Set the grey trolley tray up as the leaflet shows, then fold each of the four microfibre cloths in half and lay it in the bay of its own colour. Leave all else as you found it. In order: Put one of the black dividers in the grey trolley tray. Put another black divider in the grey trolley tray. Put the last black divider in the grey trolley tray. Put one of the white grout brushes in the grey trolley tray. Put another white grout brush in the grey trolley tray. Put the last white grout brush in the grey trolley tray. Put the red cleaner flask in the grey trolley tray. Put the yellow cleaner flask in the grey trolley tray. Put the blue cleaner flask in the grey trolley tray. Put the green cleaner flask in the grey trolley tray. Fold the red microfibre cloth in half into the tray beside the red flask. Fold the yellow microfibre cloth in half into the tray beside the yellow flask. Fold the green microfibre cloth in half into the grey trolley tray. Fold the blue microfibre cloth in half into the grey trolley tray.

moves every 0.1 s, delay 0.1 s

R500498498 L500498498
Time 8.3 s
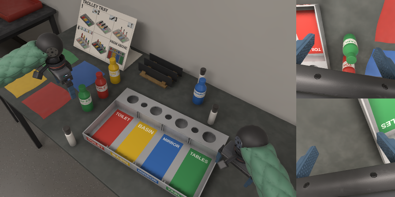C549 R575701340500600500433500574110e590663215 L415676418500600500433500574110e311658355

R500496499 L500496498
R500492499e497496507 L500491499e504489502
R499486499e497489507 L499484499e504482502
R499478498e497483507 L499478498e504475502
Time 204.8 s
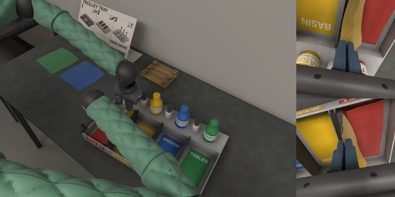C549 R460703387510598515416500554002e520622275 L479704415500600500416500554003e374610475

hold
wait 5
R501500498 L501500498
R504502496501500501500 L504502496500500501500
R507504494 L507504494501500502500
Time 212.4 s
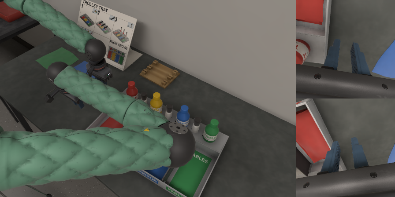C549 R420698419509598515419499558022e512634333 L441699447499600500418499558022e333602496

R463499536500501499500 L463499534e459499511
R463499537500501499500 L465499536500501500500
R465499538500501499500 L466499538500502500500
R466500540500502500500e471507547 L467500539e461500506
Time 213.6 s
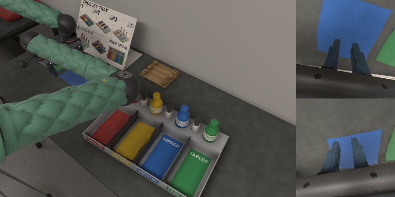C549 R380700471512598513422501563022e473640388 L402700498500600499422501562022e284598502

R472499541500501501500e461501531 L473500541501502500500e480502499
R471499541501501501500e459499531 L472499541500502500500e480503497
R471499541501502500500 L472499540e483502498
R472500541 L473499540500501500500
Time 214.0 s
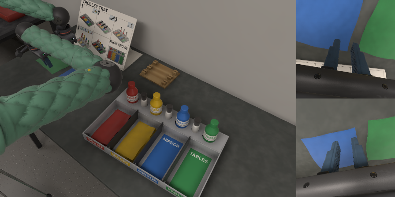C549 R367700489512598513424501565022e457640400 L390701515500600499424501565022e273597501

R472500542501501500500 L473499542501501500500
R472499542501502500500e450496525 L473500540501502500500
R475501536e453496522 L476502535
R478503533501501500500e454498519 L479503533
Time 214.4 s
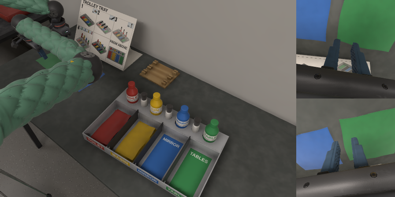C549 R356701507512598512425501567022e439638411 L379701533500600499425501566022e266598500

R483510528e458503515 L482509528
R486513525e461504511 L487512524500501500500
R490515519e465505509 L491514518
R494511513 L494511512
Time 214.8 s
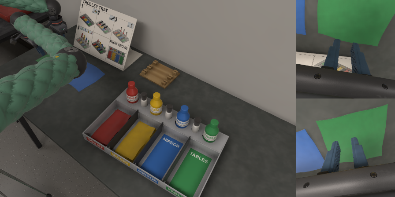C549 R349706518512598512426501567022e425639415 L373707544500600499426501567022e265600499

R498506505 L496506506
R500501500
hold
hold
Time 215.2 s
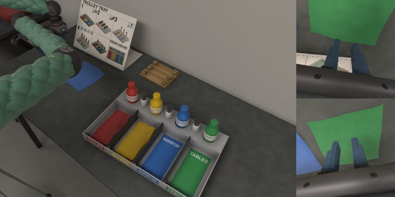C549 R348708520512598513426501567022e423639416 L372709545500600499426501567022e265601499

hold
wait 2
R501498498 L501498498
hold
hold
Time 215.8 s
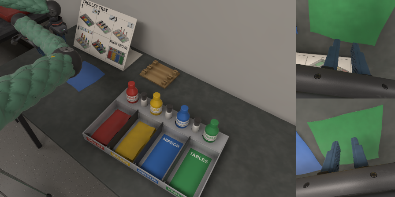C549 R349708520512598513426501567022e423639416 L372709545500600499426501567022e265601499

hold
R500503498500500500523 L500503499501500500523
R500509499 L500509499
R500516499 L500515499
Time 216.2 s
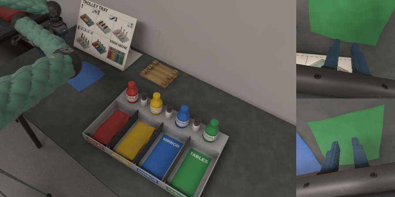C549 R349710520512598513426501567045e422640415 L372711545500600500426500567028e265602500

R500519499 L500518499
R500521499 L500520499
R499520499 L500520499500500500500
R499520499e483509500 L500520499e517514501
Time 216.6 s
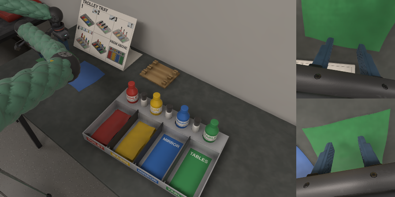C549 R349720520512598513426501567045e420645414 L372720546500600500426500567045e268607500

R499519499e482508501 L500520499
R501515499e483507501 L500516499
R500513499 L499513499
R500508499 L500507499
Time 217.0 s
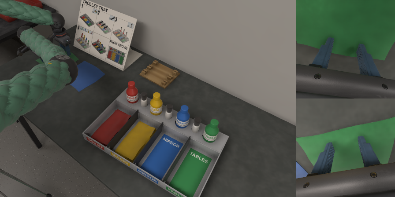C549 R348727521512598513425501567045e417648414 L372728546500600500426500567045e271610500

R500505498 L500504498
R500501498 L500501498
R500500499 L500501498
R500500499500501500497
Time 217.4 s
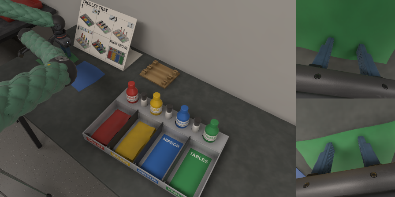C549 R348729521512598513426500567045e416648413 L372730546500600500426500567045e271611500

R500500498500501500490
R500500498500500500490
R501500499500500500509
hold
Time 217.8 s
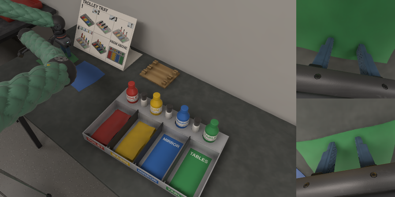C549 R348729521512598513426500567037e416649413 L372730546500600500426500567045e271611500

hold
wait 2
R501500498500500500497 L500500499500500500497
L500500499500500500496
R501500499500500500497
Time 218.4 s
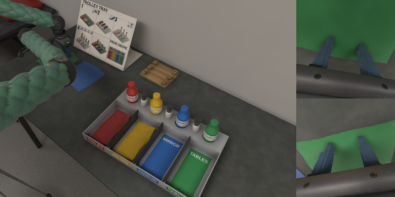C549 R348729521512598513426500567042e416649413 L372730546500600500426500567041e271611500

L500500498500500500497
R501500499500500500497
L500500498500500500497
R501500498500500500497
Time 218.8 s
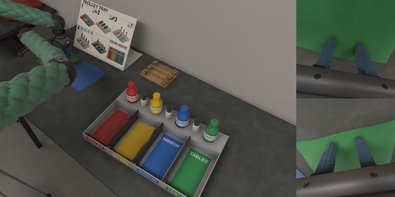C549 R348729521512598513426500567036e416649413 L372730546500600500426500567036e271611500

L500500498499500500497
R501500498500500499497
L500500498500500500497
R500500499500500500497
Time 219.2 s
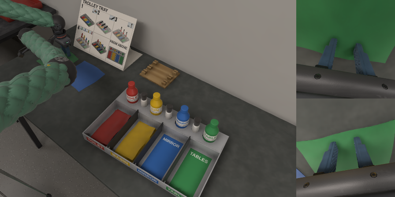C549 R348729521512598513426500567031e416649413 L372730546500600500426500567031e271611500

L500500498500500500497
R501500498500500500497
L500500498500501500497
R501500498500500500497
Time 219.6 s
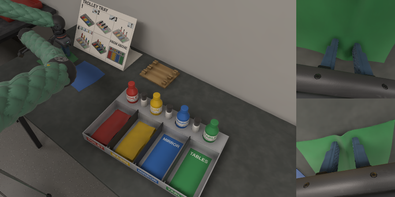C549 R348729521512598513426500567026e416649413 L372730546500600500426500567025e271611500

L500500498500500500497
R501500498500500500497
L500500498500500501497
R501500498500500499497
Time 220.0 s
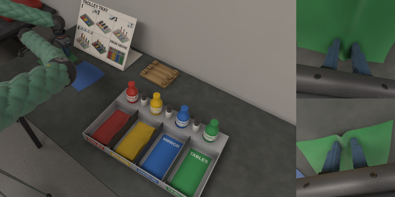C549 R348729521512598513426500567020e416649413 L372730546500600500426500567020e271611500

L500500499500500500497
R501500499500500500497
L499500499500500500497
R501500498500500500497
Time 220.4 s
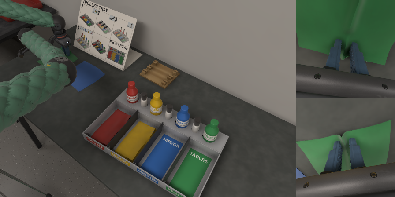C549 R348729521512598513426500567015e416649413 L372730546500600500426500567015e271611500

L500500499500500500497
R500500498500500500497
L499500499500500500497
R500500498500500500497
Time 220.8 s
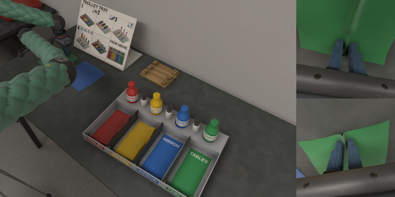C549 R348729521512598513426500567009e416649413 L372730546500600499426500567010e271611500

L500500498500500500497
R500500498500501500497
L500500499
R500500498500500500500
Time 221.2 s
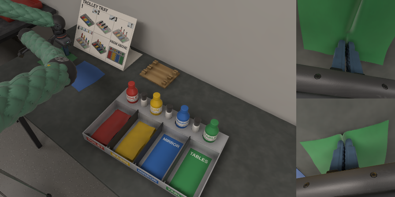C549 R348729521512598513426500567002e416649413 L372730546500600499426501567005e271611500

hold
hold
R500497498500500500506 L499497499501500500497
R500494498 L499493499
R500489499 L500489499
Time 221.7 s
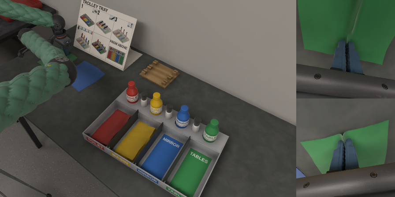C549 R348729521512598513426500567002e417649413 L372729546500600500426500567003e271611500

R500485499 L500486498
R501483498 L500484497
R500483497e494492506 L500483498
R500480498 L500479499500500501506e504495501
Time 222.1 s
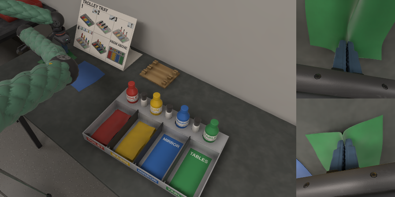C549 R348723521512598513426500567002e419646414 L372723546500600500426500567002e268608500

R500475499 L500476499e503493501
R500473499 L500474499e503493501
R499473498499500500500 L500473498e502494501
R500472499 L500473498e500494500
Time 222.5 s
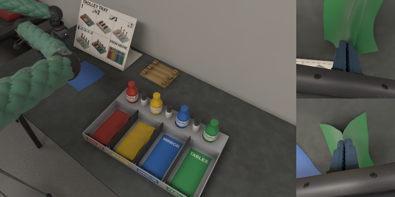C549 R348712521512598513426500567002e421641415 L372713546500600500426500567003e266603500

R500473498 L500474498e500496500
R501473498 L500473498e503494501
R502475496 L501474497
R505474493 L504473494
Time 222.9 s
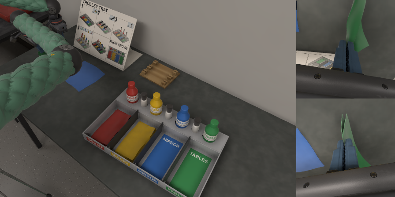C549 R349702520512598513426500567002e424636416 L372703546500600500426500567003e264598499

R507478488 L506478489
R512482480 L510481484
R516486473500499500500 L513485477500499500500
R522492465500498500500e532503487 L519490468500498500500e514499503
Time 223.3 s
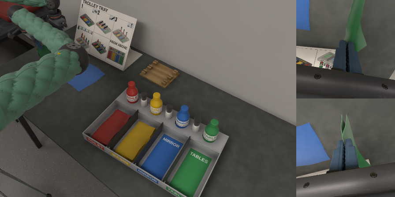C549 R353695513512598513425500567002e434635413 L375695540500600500426500567003e263596499

R526495458e538505482 L525494459e519500504
R529497454499499500500e540506479 L528496455500499500500e522502504
R527497454499498500500e537507478 L527496455500498500500e522503504
R527497455e537506476 L526496456e523503504
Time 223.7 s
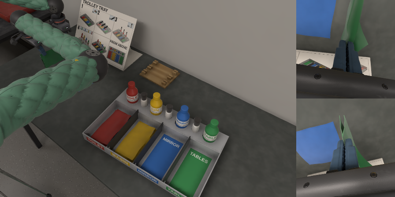C549 R365693495512598514424500565002e453636404 L386694522499600500424499565003e269595501

R527498455499499500500e536505475 L526497455499498500500e525504504
R527498456499499500500e535504474 L525497456e527504504
R527498455499498500500e535504472 L526497455500498500500e529504503
R528497454e535503470 L527496455e531504503
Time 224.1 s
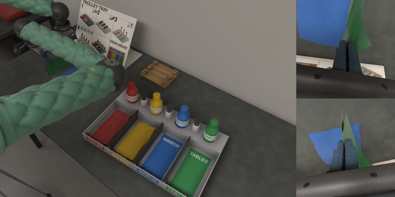C549 R376693477511598514422500563002e470637392 L397693504500600500422500563003e279594502

R528497455499499500500e533503469 L527496456500499500500e532505502
R528498455499498500500e532502468 L526497456499499500500e533505502
R527498455e531501467 L526497456500498500500e534505501
R527498455500499500500e531500465 L526497456500498500500e536505500
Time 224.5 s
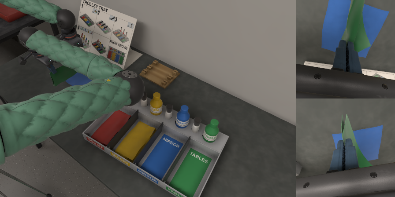C549 R388692458511598514421500561002e485638378 L409692486499600500421500561003e291595503

R527497455500498500500e530499463 L526497457e537505499
R529497455e530498460 L528497456500498499500e539506498
R529497457499498500500e528497460 L529496457e540506497
R531498458e528496457 L530497458500498500500e543507495
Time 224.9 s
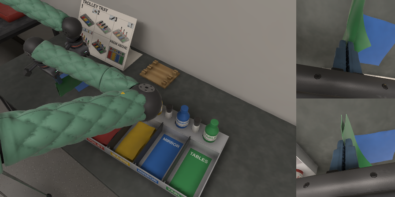C549 R400691440510598515419500559002e498636361 L421691468500600500419500559003e306595502

R533498459499499500500e528495454 L531498459e545508494
R535498460500499500500e527493451 L533498461499499500500e546507492
R536498461e526491448 L535498462500499500500
R537498463500499499500 L536497464500499500500
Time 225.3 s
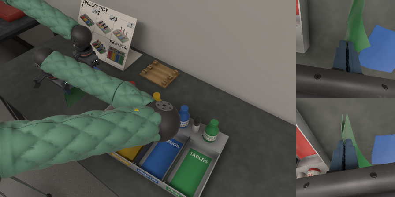C549 R414691424510598515419500558002e509633341 L434691452499600500418500558003e324596499

R538498464499498499500 L537497464500499499500
R538499466 L538498466500498499500
R540498467e518486441 L539497467e549508482
R540498468500499500500e515484441 L538498469e548506480
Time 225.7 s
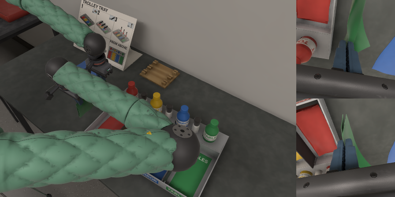C549 R431690409510598514418500557002e518628317 L451691438500600500417500556003e343599493

R539498468e512484440 L538498469500499499500e547507478
R539498468500499500500e508485441 L538498468e544510476
R539497468e505484440 L539498468500499499500e546510475
R538498469500499499500e502485442 L537498469500499500500e544510474
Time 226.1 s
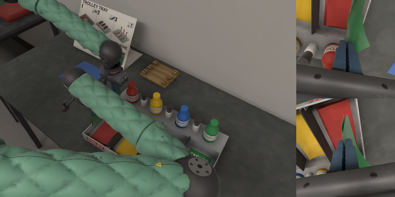C549 R449690396509598515417500555002e521621291 L468691424500600500417500555003e362600484

R538498469499499499500e500484443 L537497470500498500500e544509472
R531498474499499500500 L530498475
R523498481500499500500 L522498481
R512498490 L511498490
